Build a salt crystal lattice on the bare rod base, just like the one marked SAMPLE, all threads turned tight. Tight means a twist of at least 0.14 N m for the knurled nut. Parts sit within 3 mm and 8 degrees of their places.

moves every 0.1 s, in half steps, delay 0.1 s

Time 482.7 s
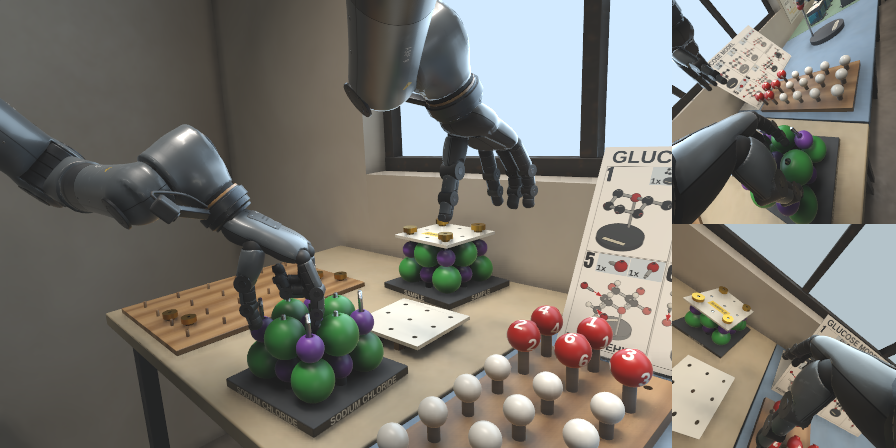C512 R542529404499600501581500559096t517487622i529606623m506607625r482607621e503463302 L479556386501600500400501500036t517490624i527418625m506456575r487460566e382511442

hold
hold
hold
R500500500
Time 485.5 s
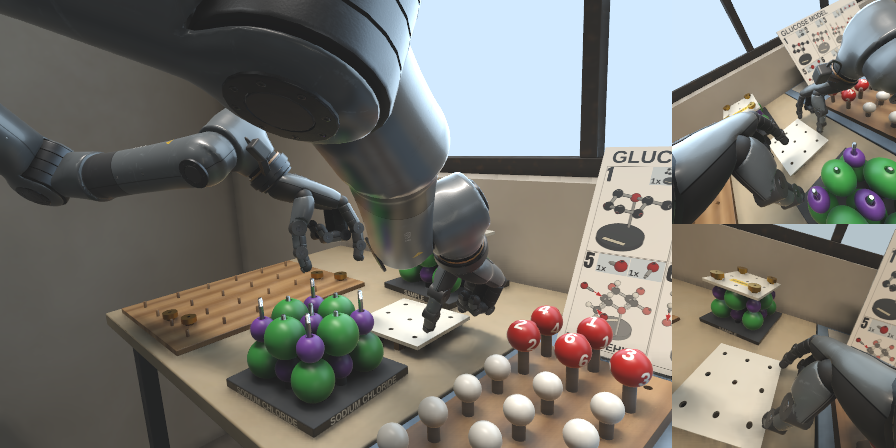C512 R535571412475593528580504560044t517504624i527587625m506544574r487540567e498488307 L494547421514596477413501450042t517494624i527414625m506456575r487460566e378511444

L528522572483468493500
L528524570483466493500
Rm500500499r500500499 L526526566486468495500
L523532556488472495500e513506489
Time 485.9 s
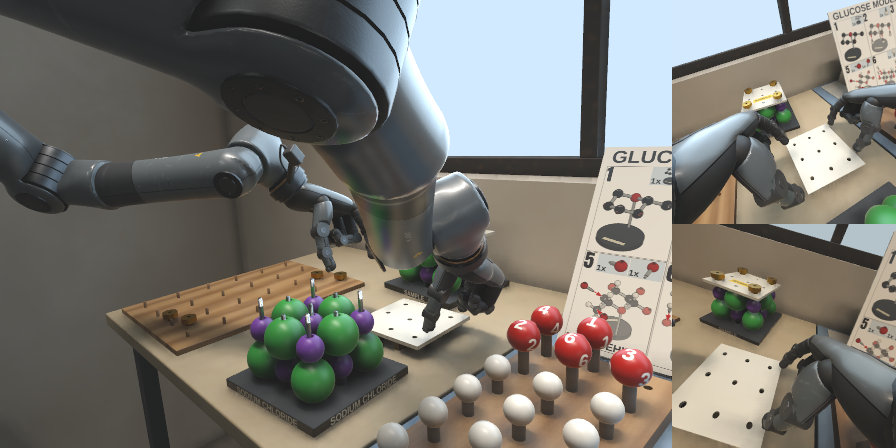C512 R535571412475593528580504560045t517503624i527587625m506544574r487540566e497489307 L500552435524592470428497431042t517494624i527414625m506456575r487460566e379513441

Rm500500499 L520544544492478495500
L513566529496488496500
R500500500 L505580516
L501570506
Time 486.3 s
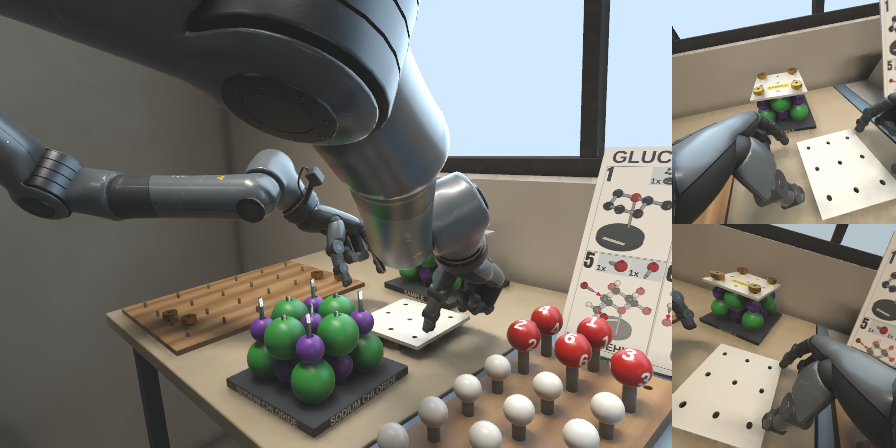C512 R535571412475593528580504560045t517503624i527587625m506544573r487540565e498489307 L504564444530590468437494423042t517494624i527414625m506456575r487460566e383515438

L500550500
L500526498
hold
hold
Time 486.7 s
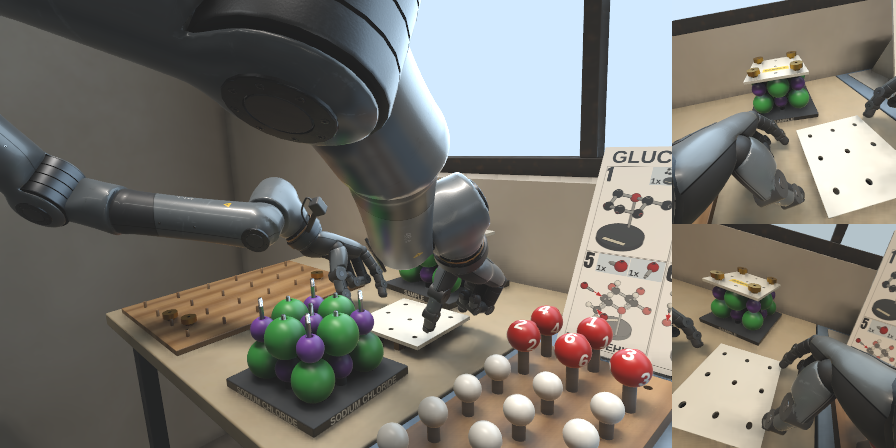C512 R535571412475593528580504560045t517503624i527587625m506544573r487540565e497489307 L504573445531590468437494423042t517494624i527414625m506456575r487460566e384517434

hold
hold
R503508492 L507504489
R507516485500502500500 L514512479502500500500
R509526485 L512520481
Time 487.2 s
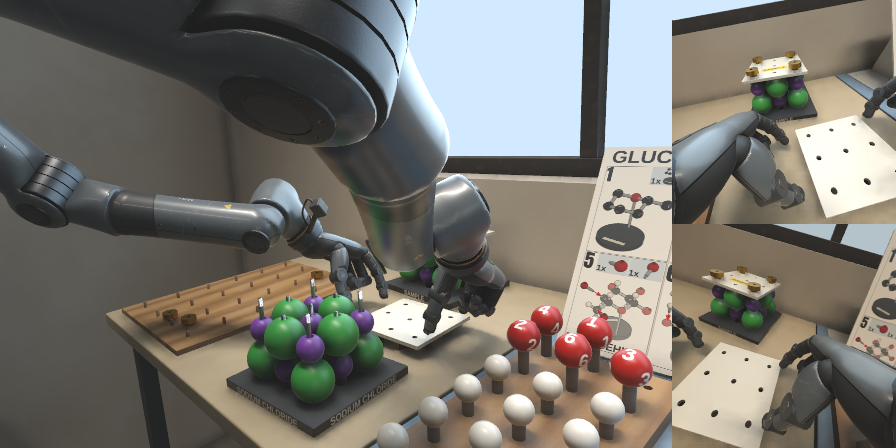C512 R535572411475593528580504560045t517503624i527587625m506544573r487540565e497489307 L505574443531590469437495423042t517494624i527414625m506456575r487460566e384518434

R507530489 L505526493
R503528494 L500520500
R500522498
R498514500
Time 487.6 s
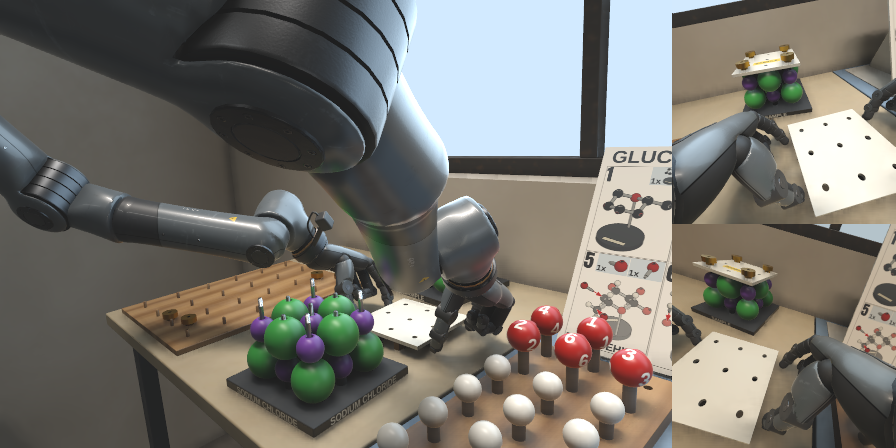C512 R537578409475593528580504559045t517503624i527587625m506544573r487540565e496492307 L506578442531590469437495423042t517494624i527414625m506456575r487460566e387519431

hold
hold
hold
L500500500
hold
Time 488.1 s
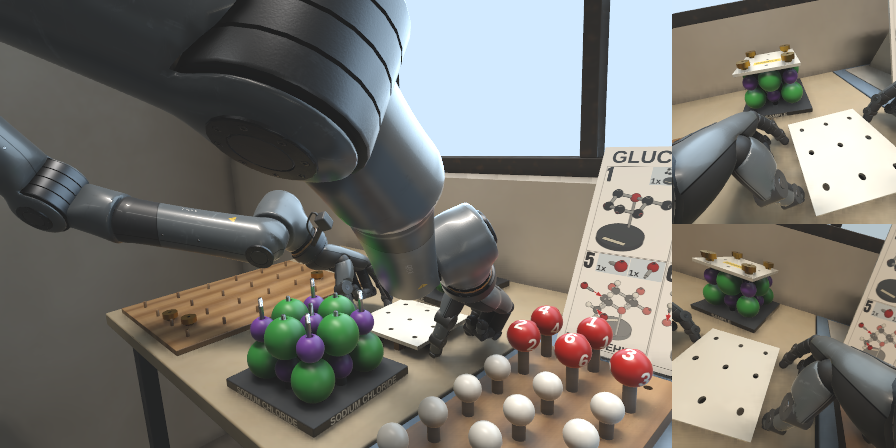C512 R537579409475593528580504559045t517503624i527587625m506544573r487540565e496493308 L506578442531590469437495423042t517494624i527414625m506456575r487460566e386519431

R500502500 L500502500
R500504500 L500504500
R500506500 L500506500
R498500500 L500498500
hold
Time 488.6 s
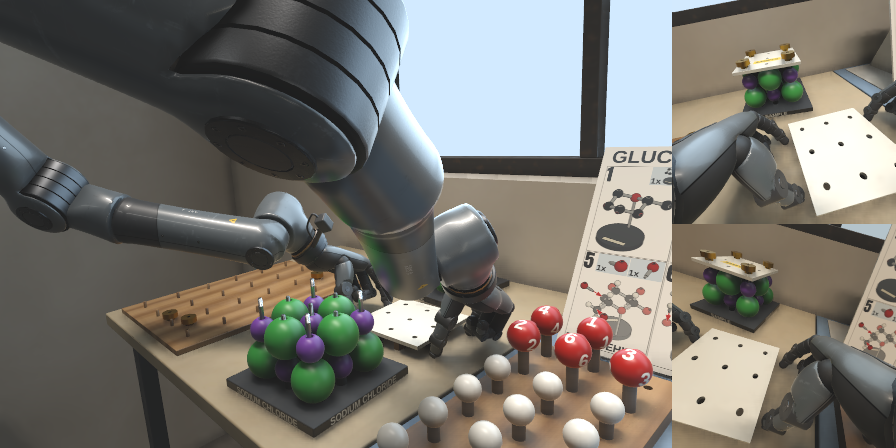C512 R537579409475593528580504559046t518503624i527587625m506544573r487540565e495493309 L506579442531590469437495423042t517494624i527414625m506456575r487460566e387519430

hold
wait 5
L500502500
L500506500
L500506500
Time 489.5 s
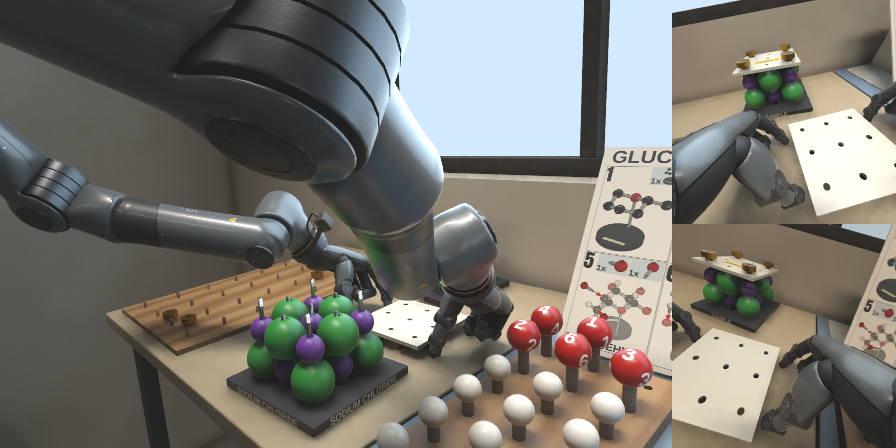C512 R537579409475593528580504559046t517503624i527587625m506544573r487540565e495493308 L506578442531590469437495423042t517494624i527414625m506456575r487460566e387519431

L500500500
hold
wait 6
R494498503 L503498494
R488494505 L507494489
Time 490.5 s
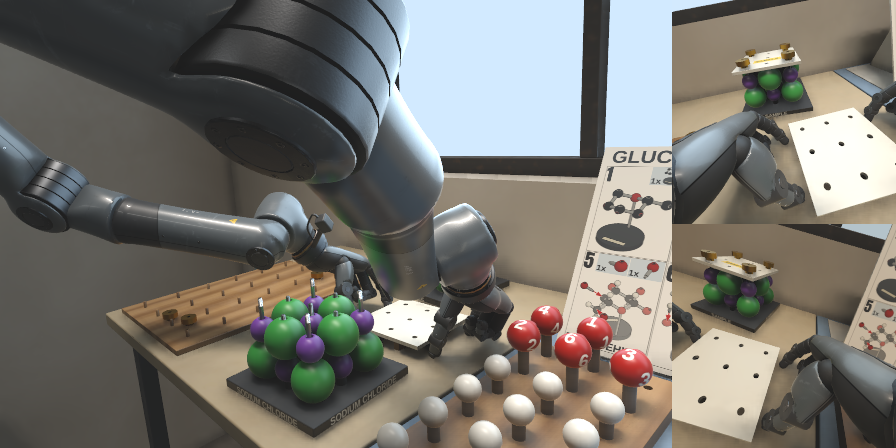C512 R536579409475593528580504559046t517503624i527587625m506544573r487540565e495493308 L506579442531590469437495423042t517494624i527414625m506456575r487460566e387519430

R489496507 L511494487
R491498509 L509498489
L505500493
L504498496498500498500t502500500
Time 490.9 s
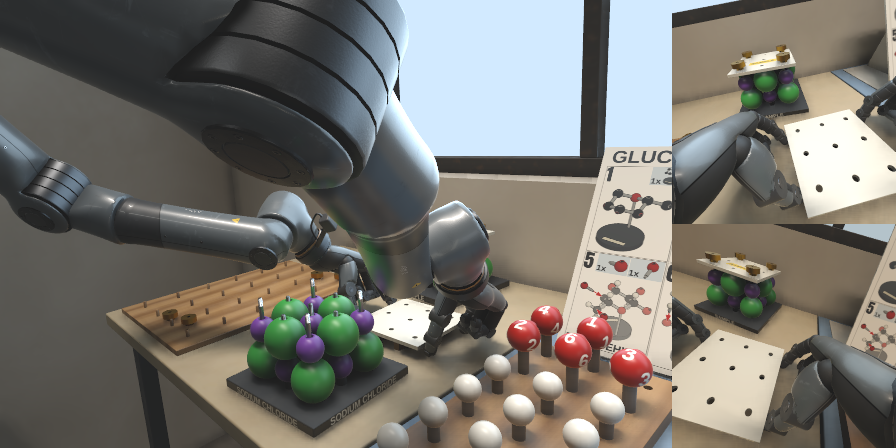C512 R535579410475593528581504559046t515503624i527587625m506544573r487540565e495494308 L508578440531590469437495423042t515494624i527414625m506456575r487460566e388519429

hold
hold
R493492507 L503492494500500500500t503501500
R493482507 L503484494i500499499
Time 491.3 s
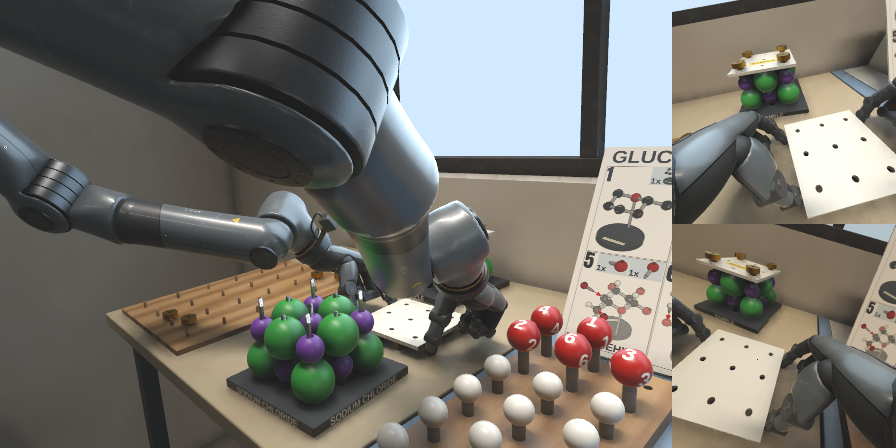C512 R535579410475593527581504559046t515503624i527587625m506544573r487540565e495494308 L508578440531590469437495423042t515494623i527414625m506456575r487460566e388519429

R493472507 L505472493t504501500
R493464507 L503462494
R490452505 L501452494t505500500
R488442503 L499444490
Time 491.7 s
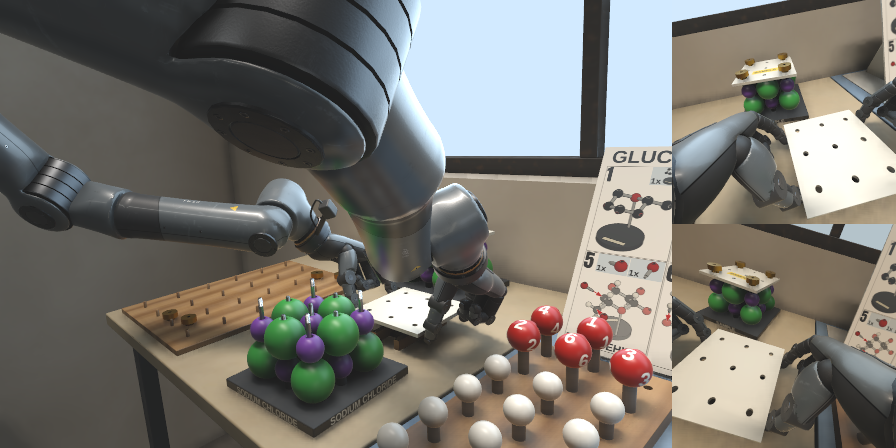C512 R535573410476593528581504559045t515503624i527587625m506544573r487540565e496491306 L508572440531590469437495422042t515494623i527414624m506456575r487460566e387519431

R484436499 L495436486t505500501
R480436496e514460475 L490436483i500499501e487492517
R473438490 L484438477e485494517
R467442485 L479440472t505501500e481498512
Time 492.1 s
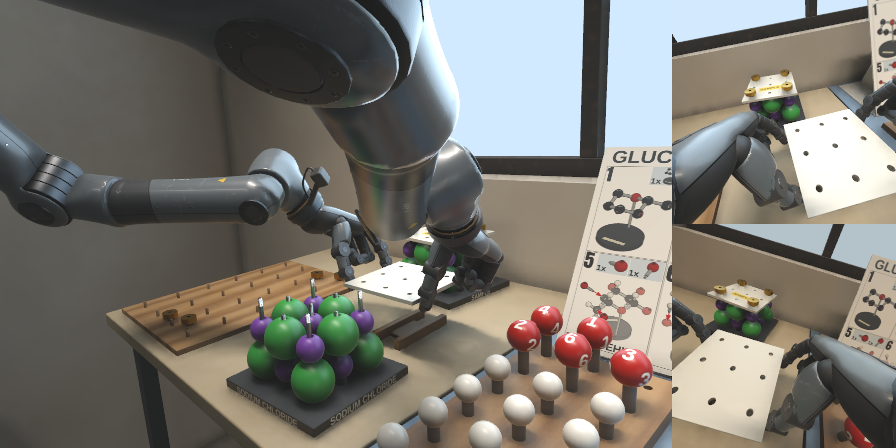C512 R533560409476593528581503559045t514504624i527587625m506544573r487540565e499485300 L506559438531590469437495422042t516494624i527413625m506456575r487460566e385517434

R462448479500498502500 L471448466t504502500i500501500e478504506
R458454474500496502500 L466452459500498500500t502501500m500500499e474506502
R451462470 L460464455498496500500t501501500r500500499
R449470466502496502500 L458470452t501500500i500501500
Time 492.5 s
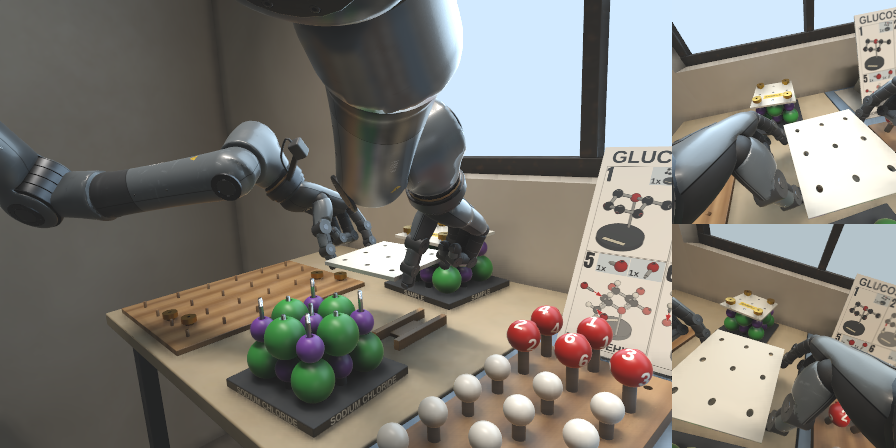C512 R526550402475593527580504560045t514504624i527587625m506544573r487540565e500478291 L499549432531590470438495422042t515494624i527414625m506456574r487460566e379518436

R447478465502496502500 L454478452500498500500m500500499
R447482465500496502500 L453480450500498500500
R447482465500496502500 L453482450
R447484465 L454484452498500500500e469510493
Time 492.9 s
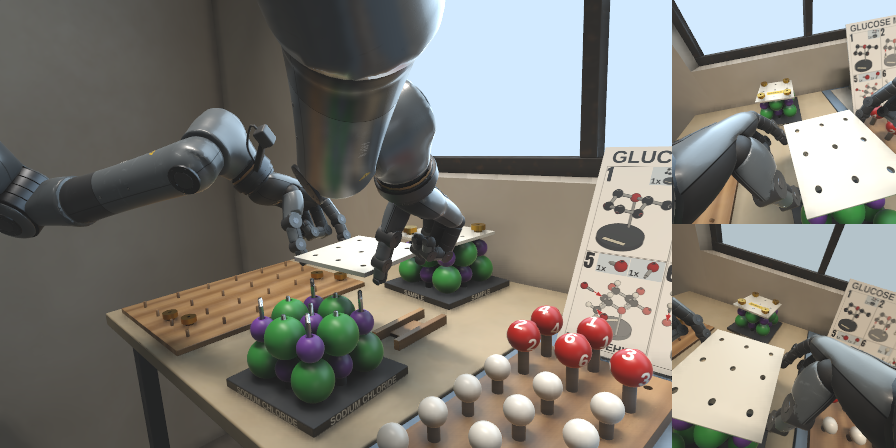C512 R516545394475593527579504561045t514503624i527587625m506544573r487540565e498474281 L489544422532590470440495420042t514494623i527414625m506456573r487460565e372521434

R447492465500496502500 L454492452500498500500e471510493
R451500468 L458500456e473510488
R464514479 L471514466
R477524490 L486526477
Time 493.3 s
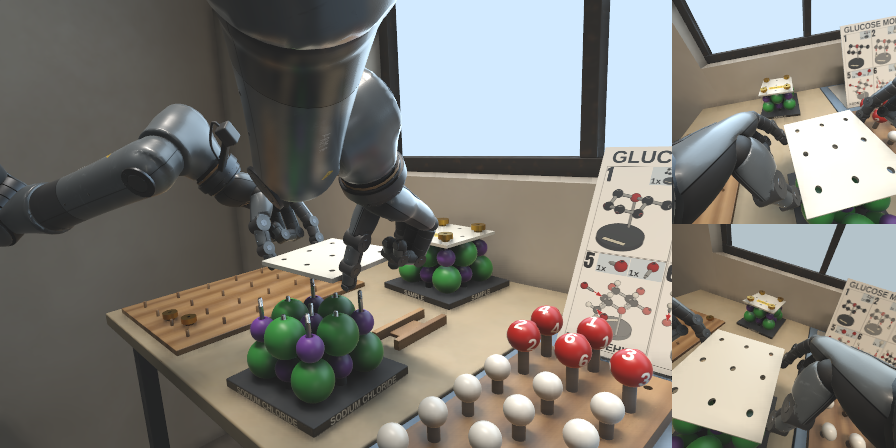C512 R507544386474593526578504562045t514503624i527587625m506544573r487540565e494471272 L479543414533590471441496419042t514494623i527414625m506456573r487460565e365523432

R486526499 L495528488
R490520505502498500500 L499520494
R492510505 L501510494
hold
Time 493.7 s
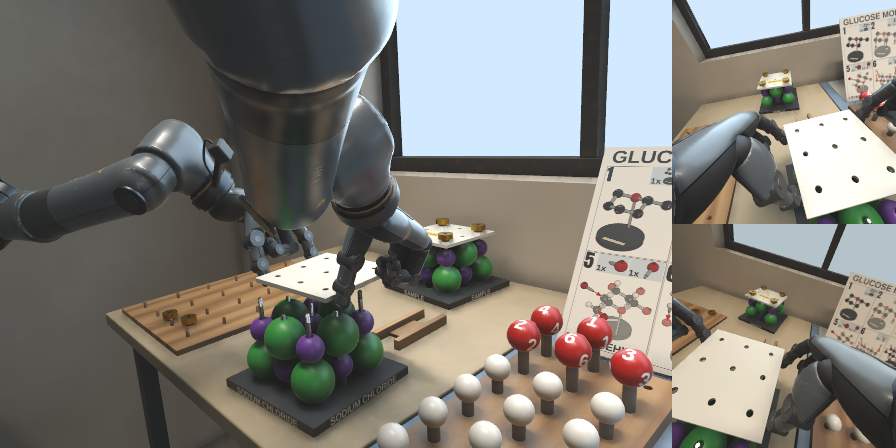C512 R505549385474593526578504563045t514503624i527587625m506544573r487540565e493474271 L477548413532590471441495419042t514494623i527414625m506456573r487460565e362524430

hold
hold
R490500501500498502500 L499500490
R484500495 L495502484498500500500
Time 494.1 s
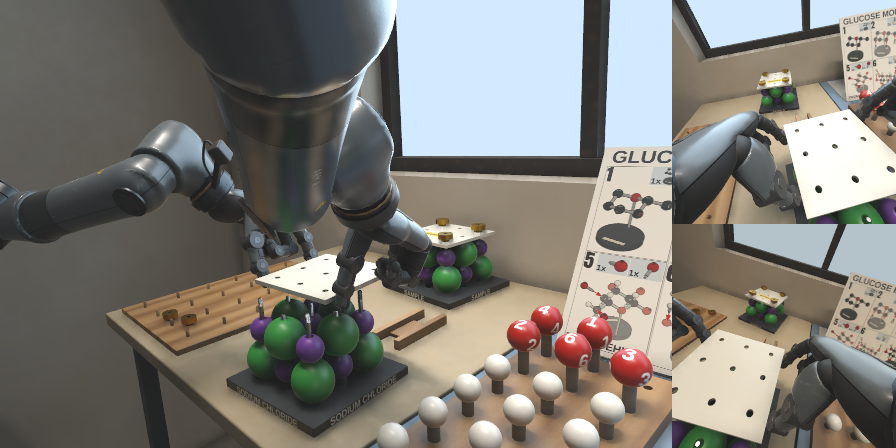C512 R505549385474593527578504563045t514503624i527587625m506544573r487540565e493474271 L477548412532590471441495419042t514494623i527414625m506456573r487460565e362524430

R479502488500500502500 L488502477
R475502484498500502500 L484502473498502500500
R475502484 L484504473
R477504486 L486504477496502500500
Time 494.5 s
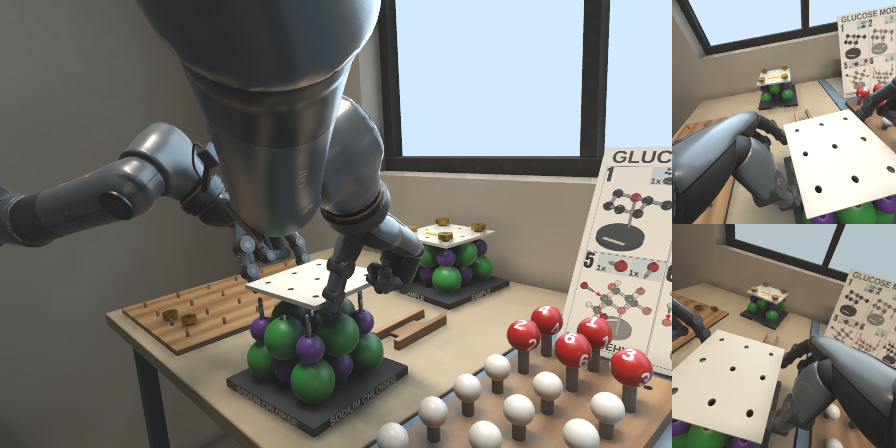C512 R502550381473593525578505563045t514503624i527587625m506544573r487540565e492474269 L474549409532590470441494419042t514494623i527414625m506456573r487460565e360525429

R481506492 L492506483
R488508497 L497508488
hold
L501502494
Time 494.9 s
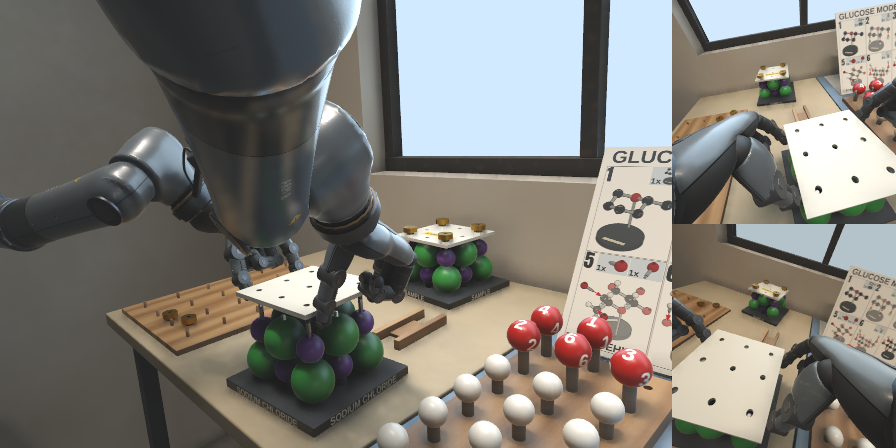C512 R500551378473593525578506563045t514503624i527587625m506544573r487540565e491473266 L472551406532590469441493419042t514494623i527414625m506456573r487460565e358526427

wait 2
R492500505
R492502505 L504502496
R494506505 L504506496
R494508505 L501508494e502498504
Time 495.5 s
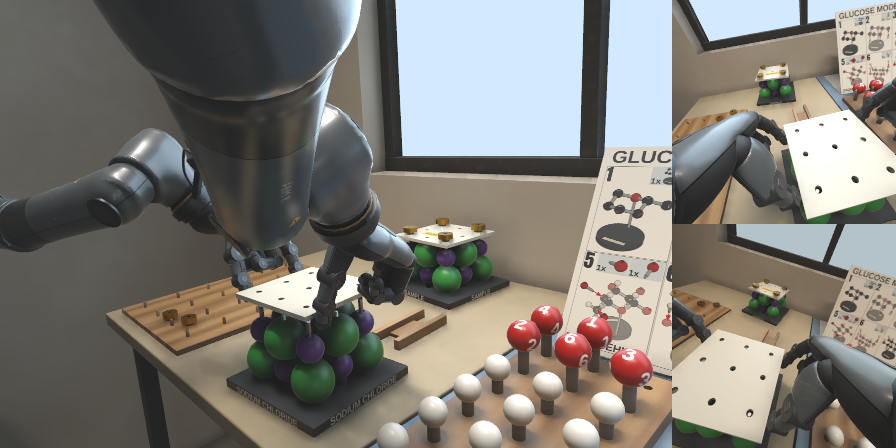C512 R500552378473593525578506563045t514503624i527587625m506544573r487540565e491474266 L472551406532590469441493419042t514494623i527414625m506456573r487460565e357526427

R492508505 L501508494
R492508505 L504508496
R492508505 L504508496
R492508505 L501506494
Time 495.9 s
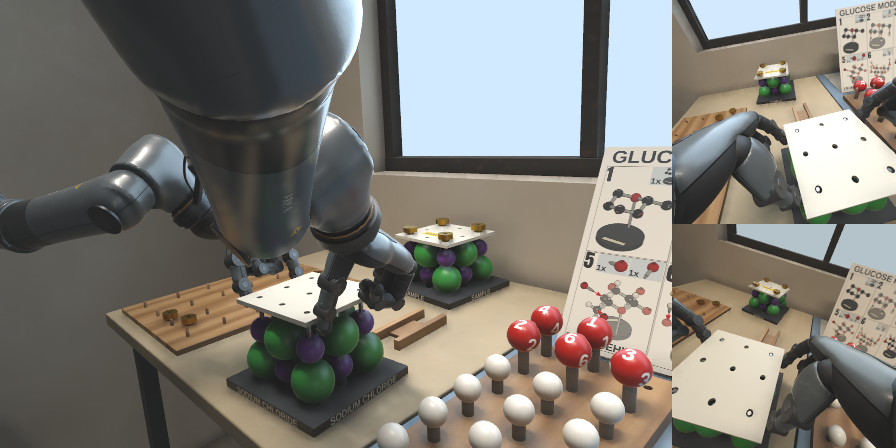C512 R500554378473593525578506563045t514503624i527587625m506544573r487540565e491475266 L472553406532590469441493419042t514494623i527414625m506456573r487460565e357526428

R494508505e505500510 L501506494
R494508505e505500510 L503508494
R495508507e500508502 L504508496
R493508507 L502508496
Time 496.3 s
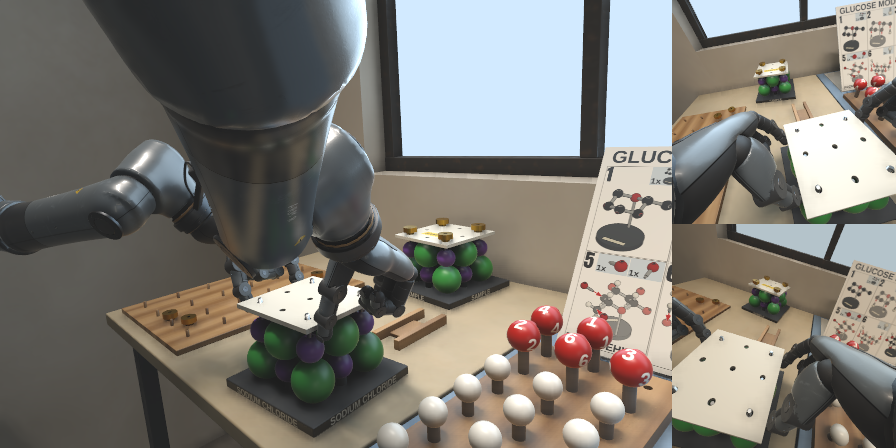C512 R500555378473593525578506563045t514503624i527587625m506544573r487540565e491475267 L472555406532590469441493419042t514494623i527414625m506456573r487460565e357526427

R492506505 L501508494
hold
hold
R494502505
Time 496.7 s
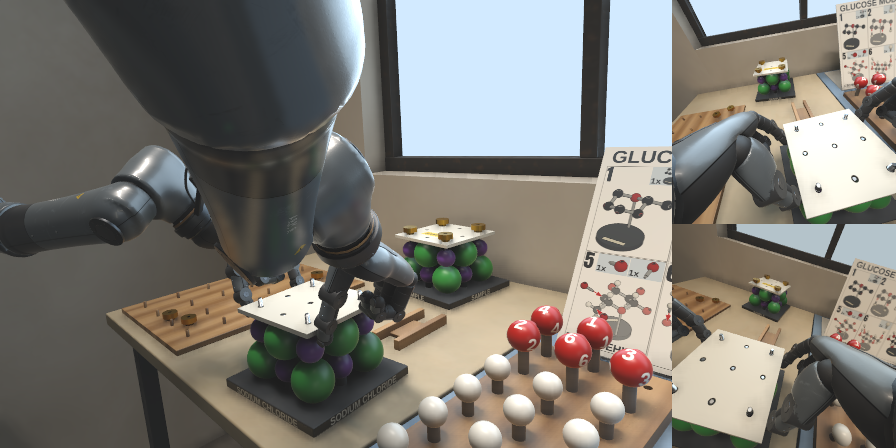C512 R500557378473593525578505563045t514503624i527587625m506544573r487540565e491477267 L472556406532590469441493419042t514494623i527414625m506456573r487460565e356526427

hold
R494502503 L502500496
R502502496 L494500505i500499500
R511498489 L485498511t502502500i500498500m500500501r500500501
R517486484i500501500 L481486516t502503500i501496500m500500502
R517470484i500503500m500500502r500500501 L483472516
